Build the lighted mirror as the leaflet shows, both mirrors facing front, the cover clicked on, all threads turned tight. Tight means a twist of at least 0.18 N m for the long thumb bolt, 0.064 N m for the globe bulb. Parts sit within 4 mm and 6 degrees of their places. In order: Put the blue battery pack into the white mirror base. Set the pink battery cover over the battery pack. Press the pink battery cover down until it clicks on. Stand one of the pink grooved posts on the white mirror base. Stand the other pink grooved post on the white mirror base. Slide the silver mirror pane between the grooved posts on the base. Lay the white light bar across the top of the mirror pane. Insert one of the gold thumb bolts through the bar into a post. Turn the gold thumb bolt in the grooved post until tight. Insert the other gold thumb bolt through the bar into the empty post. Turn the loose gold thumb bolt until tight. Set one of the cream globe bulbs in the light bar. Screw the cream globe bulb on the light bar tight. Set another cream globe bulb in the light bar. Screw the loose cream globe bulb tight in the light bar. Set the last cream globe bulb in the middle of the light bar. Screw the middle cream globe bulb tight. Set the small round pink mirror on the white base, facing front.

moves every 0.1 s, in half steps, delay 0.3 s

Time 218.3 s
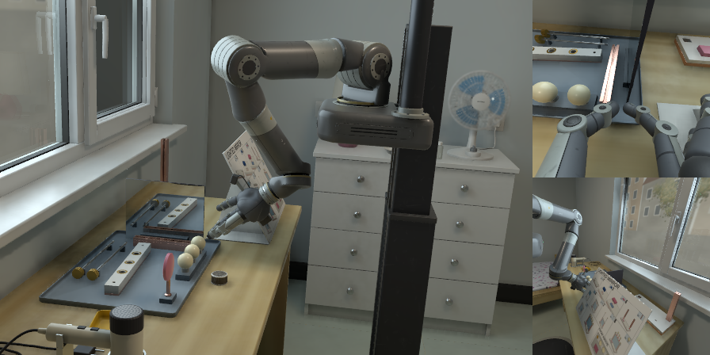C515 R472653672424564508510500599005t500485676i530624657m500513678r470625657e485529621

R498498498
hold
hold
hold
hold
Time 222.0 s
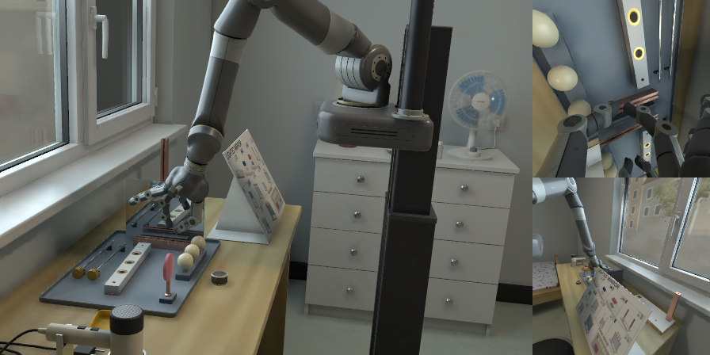C515 R445645657474594520410469531005t500485676i530624657m500513678r470625657e495489626

R488514509513490481500
R490514507511492485500
R494514504509494486500
R494512506507496488500
R496512504504496492500
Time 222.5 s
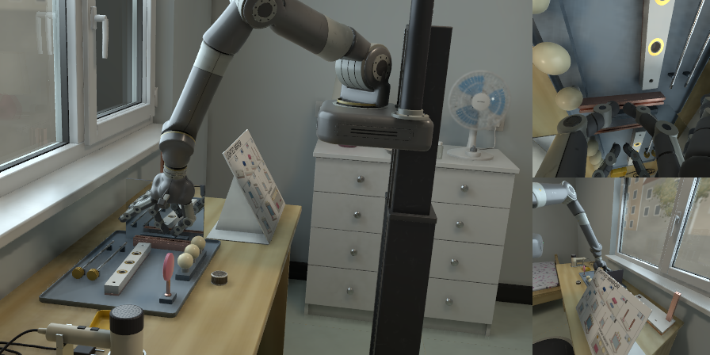C515 R441650660492595531402487518005t500485676i530624657m500513678r470625657e493500620

R498508502502498496500
hold
hold
hold
hold
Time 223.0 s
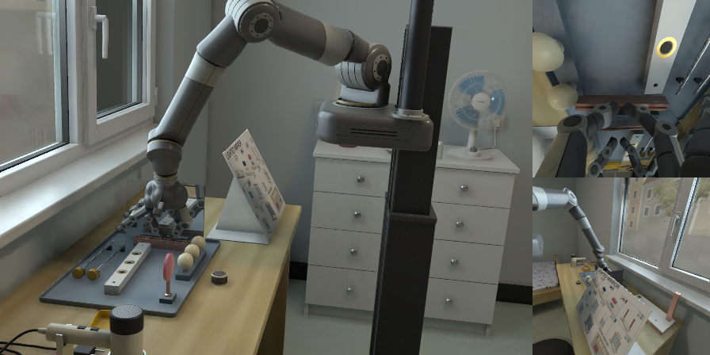C515 R440652661499594535401494514005t500485676i530624657m500513678r470625657e492505619

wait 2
R500506500
R500514500
R500518500
R500516500
R500516500500500502500
R500516500
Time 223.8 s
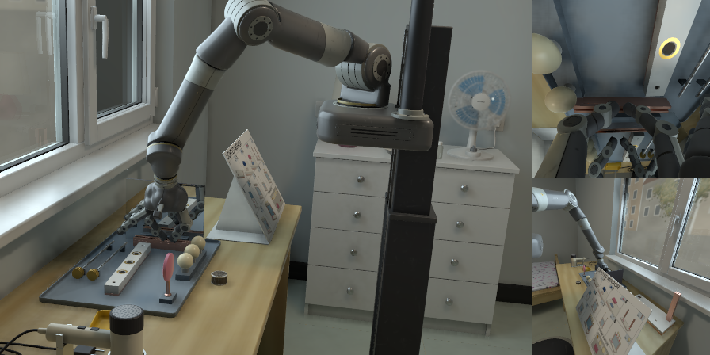C515 R440655661499594535401494514005t500485676i530624657m500513678r470625657e491507619

R500516500
R500514504
R502510510
R503504514
R503500514
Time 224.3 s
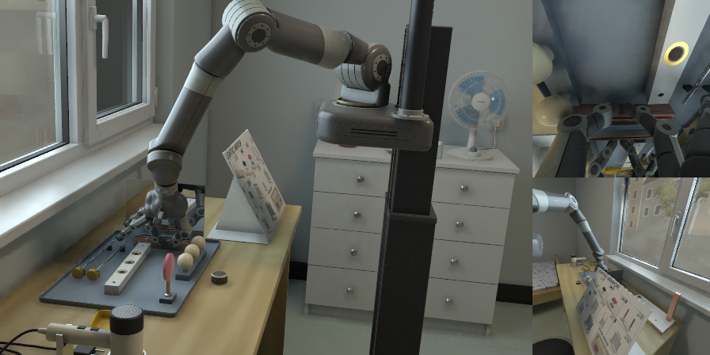C515 R440659661498594535401493514005t500485676i530624657m500513678r470625657e490511619

R501500516
R501500516
R503500516
R503500514
R501498512
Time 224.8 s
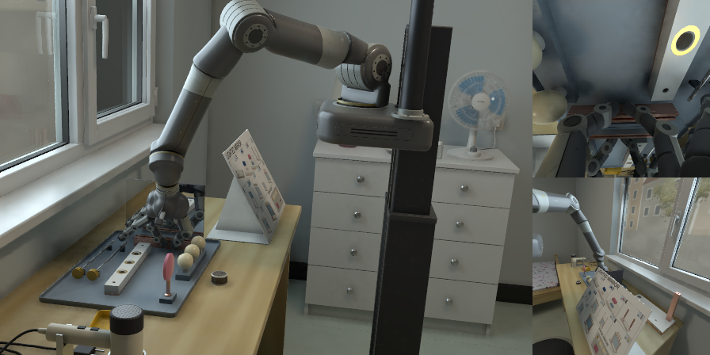C515 R441660665498594535401493514005t500485676i530624657m500513678r470625657e489510621

R498488506
R492476500
R482468501
R470466505
R455474512502500498500
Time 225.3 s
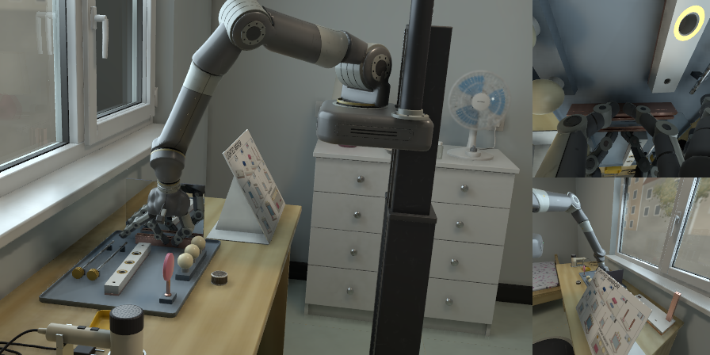C515 R440657667498594535401493514005t500485676i530624657m500513678r470625657e489508622

R441482515504500496500
R433492517506500494500
R431498519506500492500
R431500519506500492500
R435500519506500494500
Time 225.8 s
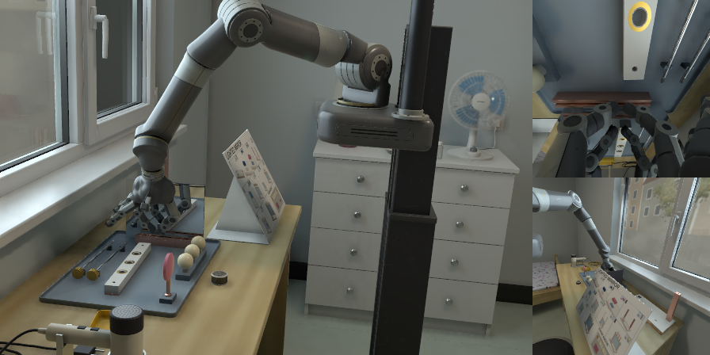C515 R427651671501593537401495514005t500485676i530624657m500513678r470625657e486510626

R443502517
R451504514502500498500
R461504512
R472504509
R486502503
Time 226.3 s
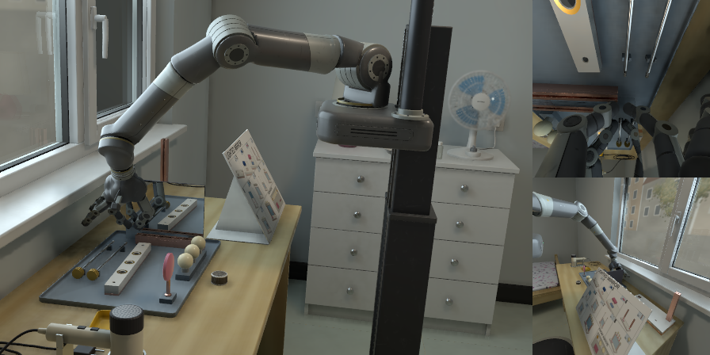C515 R410651675506591542401500514005t500485676i530624657m500513678r470625657e479523633

hold
R500500500
hold
hold
hold
hold
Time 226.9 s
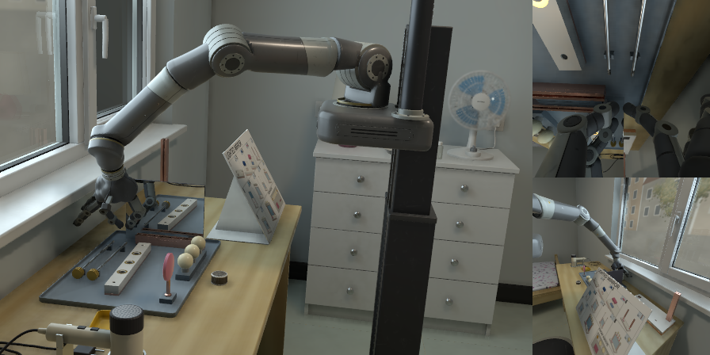C515 R407652676506591542401500514005t500485676i530624657m500513678r470625657e478526636

R500506502
R500514504496500502500
R500518504
R500516502496500500500
R502516502496500500500
R500516502496500502500
R500516502
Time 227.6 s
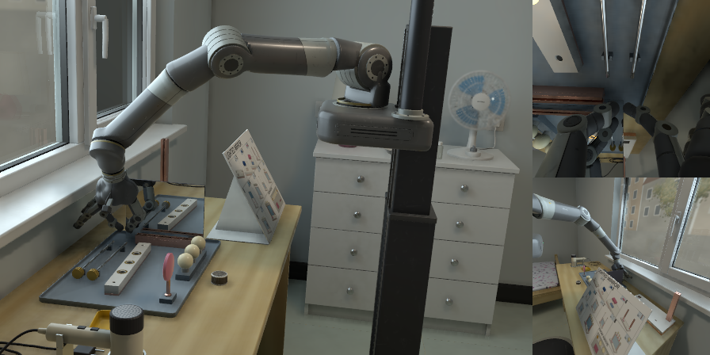C515 R407656677506592539401500514005t500485676i530624657m500513678r470625657e477528638

R502516502498500500500
R508512500
R512508499
R514504497
R516500497
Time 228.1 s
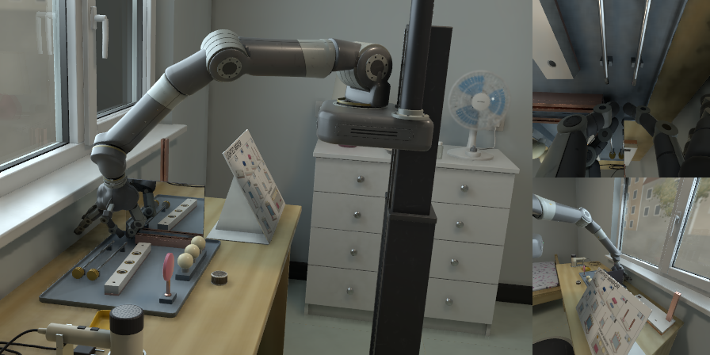C515 R407660678505593537401500514005t500485676i530624657m500513678r470625657e476530639

R518500499
R516500499
R516500497
R516500497
R514500499
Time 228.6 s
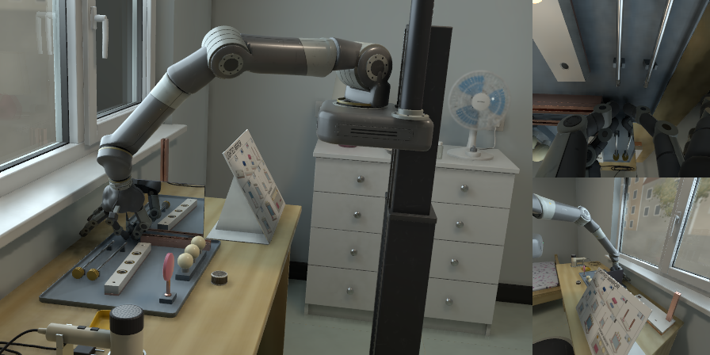C515 R411660677505593537401500514005t500485676i530624657m500513678r470625657e477527637

R512498501
R504492498
R496484496
R494476494
R496468492
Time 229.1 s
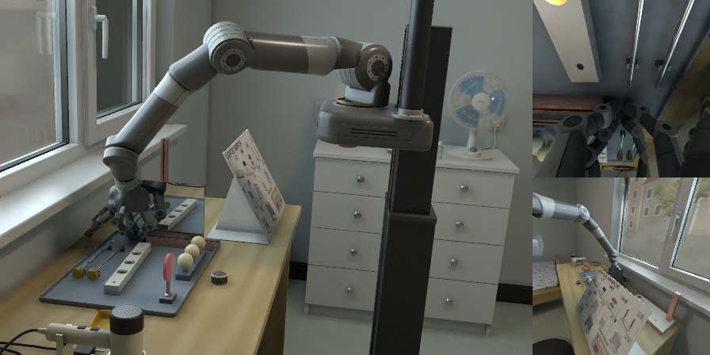C515 R415660676505593537401500514005t500485676i530624657m500513678r470625657e478524635

R500464490
R501468488
R498480492
hold
hold
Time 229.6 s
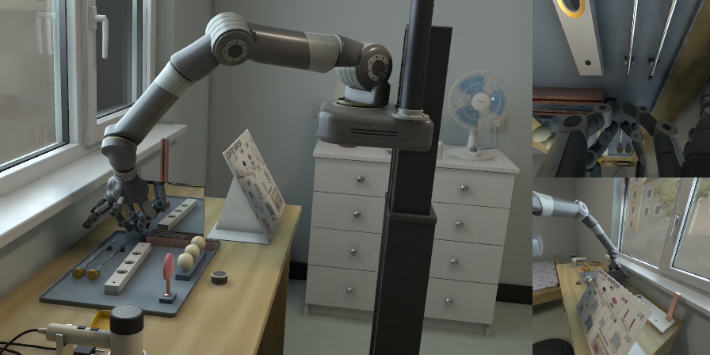C515 R414651673505593537401500514005t500485676i530624657m500513678r470625657e480518634

hold
R508492492498502504500t500496500m500505500
R517486485496506510500t500489500m500512500
R523480481493508514500t500489500
R527478477493508516500m500507500
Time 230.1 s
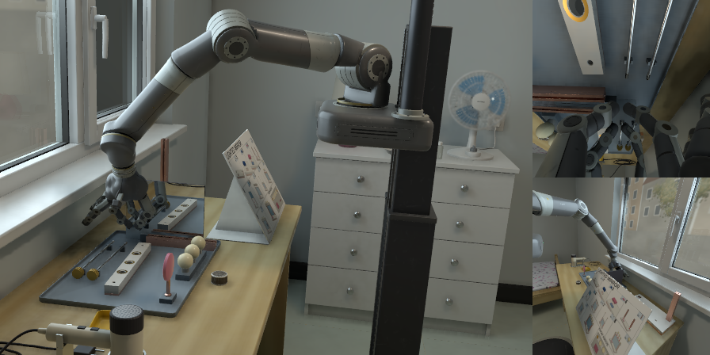C515 R414650673504593537401499515006t500484676i530624657m500514678r470625657e480516633

R529474475493508520500
R533472472491510522500
R540470470489514523500
R542470470489516523500
R544470470487516525500
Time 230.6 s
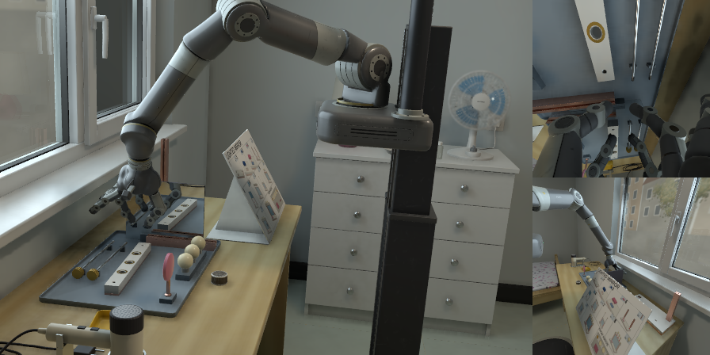C515 R422644666491595530404483523027t500473676i530624657m500524678r470625657e488501628

R545472472487516527500
R547474476487516527500
R545478480487516527500
R543480486487518527500
R543484490489518527500
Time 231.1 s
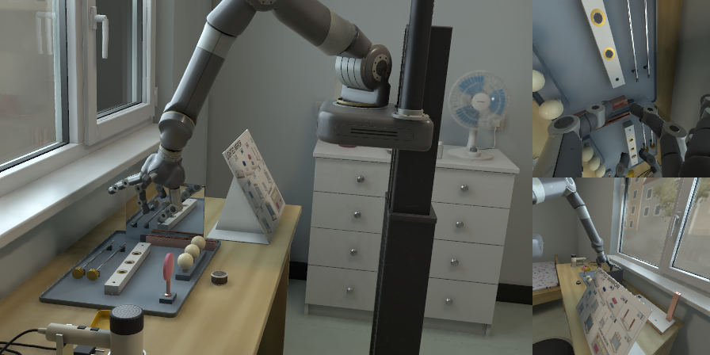C515 R434636658470593521416464541028t500473676i530624657m500524678r470625657e498484626

R540488496489518527500
R536490500487520525500e495488526
R532494506487522525500e489496521
R528494507487522525500
R524494507487520523500
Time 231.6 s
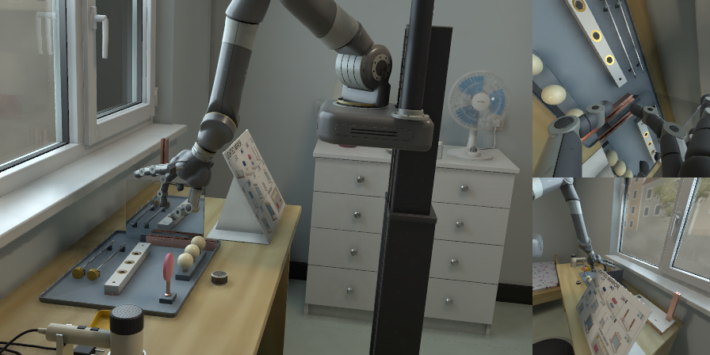C515 R445631655450585518437450560028t500473676i530624657m500524678r470625657e501477631

R518494509487522521500
R515496511485524521500
R515500511487524521500
R522504509489524521500
R532508508491526524500
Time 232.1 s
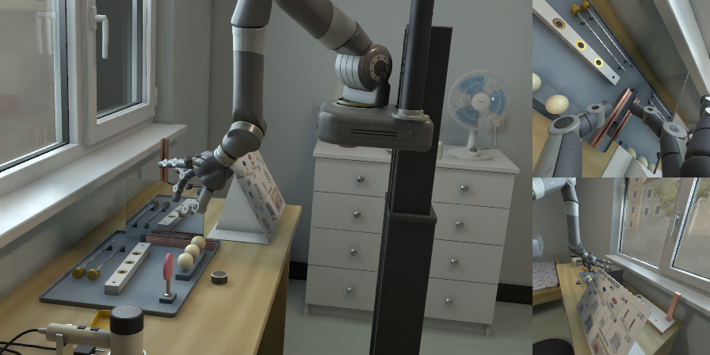C515 R450629658437575520464448578028t500473676i530624657m500524678r470625657e497479633

R542514506491524526500
R550522506491522526500
R550530508485520523500
R545538512479518521500
R535540516475514517500
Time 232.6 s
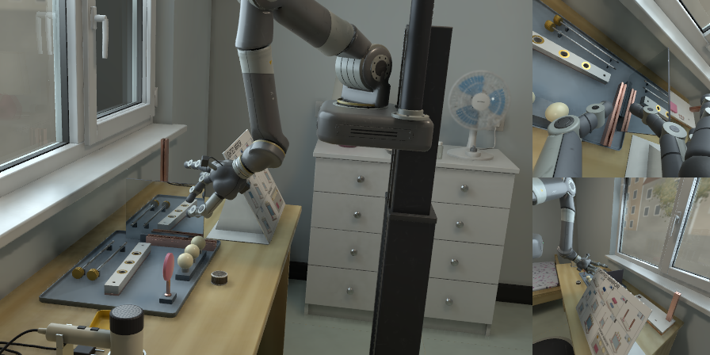C515 R460632660427562529495452588028t500473676i530624657m500524678r470625657e496493622

R525540517471510511500
R517538517472506507500
R511534517474506505500
R507530514476504503500
R503526512480502501500
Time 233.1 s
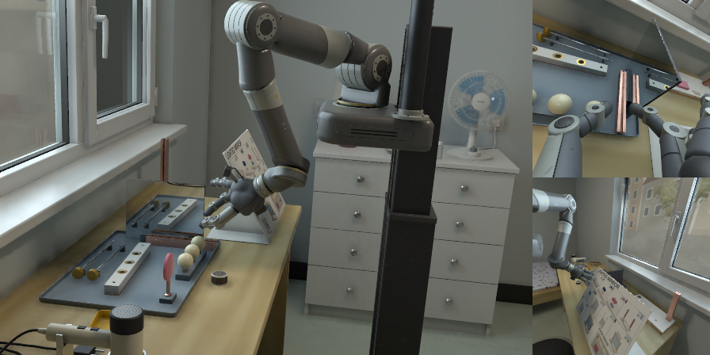C515 R469642664422558524511475596028t500473676i530624657m500524678r470625657e491513617

R503522512484502499500
R502520510486502499500
R502518506488502499500
R502514504492500500500
R502508504496500500500
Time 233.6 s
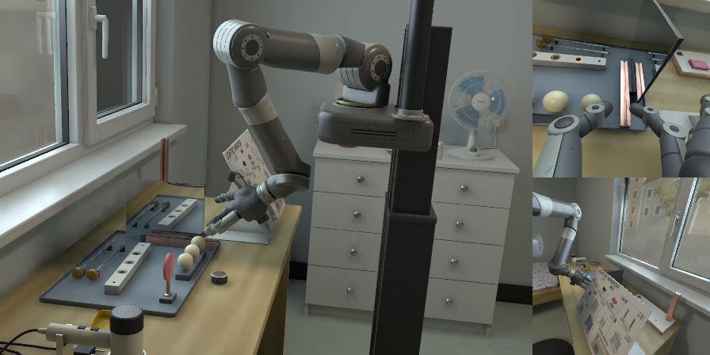C515 R470650667422561516515493599028t500473676i530624657m500524678r470625657e485523623

hold
R498500500
hold
hold
hold
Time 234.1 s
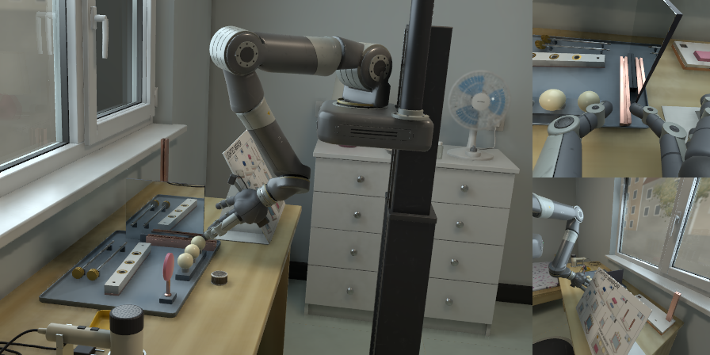C515 R470652668422562514515497599028t500473676i530624657m500524678r470625657e484525624

hold
R500506506504500504500
R497514512508500506500
R497522514508500506500
R497524512506500504500
R498524506504500502500
R498524502
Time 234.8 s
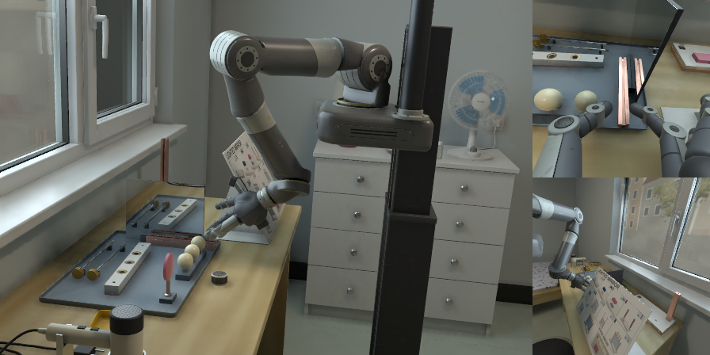C515 R469654669421559516515494599028t500473676i530624657m500524678r470625657e484531623

R500520500
R500514502
R500508502
hold
hold
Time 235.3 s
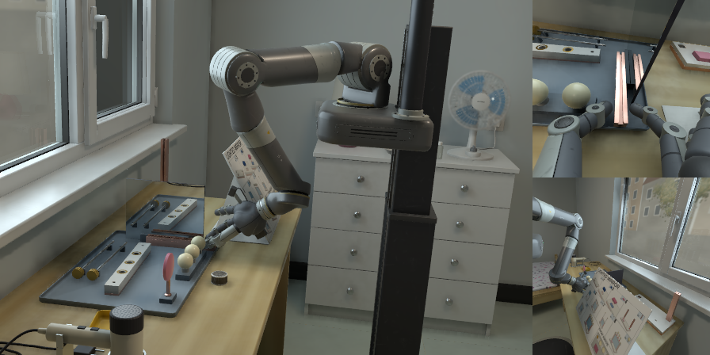C515 R469660671420557517515492598028t500473676i530624657m500524678r470625657e484538623

hold
Rt500505500m500496500
hold
Rt500505500m500496500
Rt500502500m500496500
Rt500499500m500495500
